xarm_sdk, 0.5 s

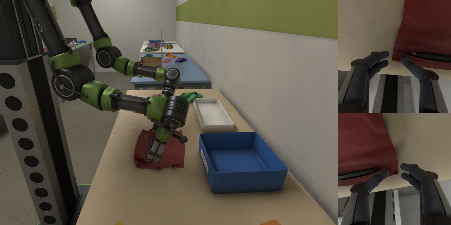R 433 -279 56, -38 3 -92, -17 -99 3, 26, tips 0 -22 146, 12 21 147, -12 21 147. L 436 6 54, -41 1 -91, 0 -100 -2, 26, tips 0 22 145, 12 -20 147, -12 -21 147. Base. Camera 455 -946 524, 5 91 -40, 100 -5 0
right.set_servo_cartesian([432.5, -279.0, 56.2, 177.9, 22.4, -10.4])
right.set_gripper_position(177)
right.move_thumb(0.0, -22.4, 145.6)
right.move_index(11.5, 20.7, 147.0)
right.move_middle(-11.5, 21.3, 146.7)
left.set_servo_cartesian([435.8, 5.5, 54.2, -179.1, 24.4, 0.5])
left.set_gripper_position(172)
left.move_thumb(0.0, 22.0, 145.1)
left.move_index(11.5, -20.5, 146.9)
left.move_middle(-11.5, -20.9, 146.6)
base.move(0.0, 0.0, 0.0)

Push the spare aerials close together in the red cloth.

right.set_servo_cartesian([429.7, -301.2, 70.1, 176.4, 13.9, -19.5])
right.set_gripper_position(181)
right.move_thumb(0.0, -22.5, 145.4)
right.move_index(11.5, 20.8, 147.1)
left.set_servo_cartesian([433.2, 16.1, 68.4, -177.9, 16.2, 4.9])
left.move_thumb(0.0, 21.6, 144.9)
left.move_index(11.5, -20.7, 146.9)
left.move_middle(-11.5, -21.2, 146.7)
base.move(-0.1, 0.1, 0.0)
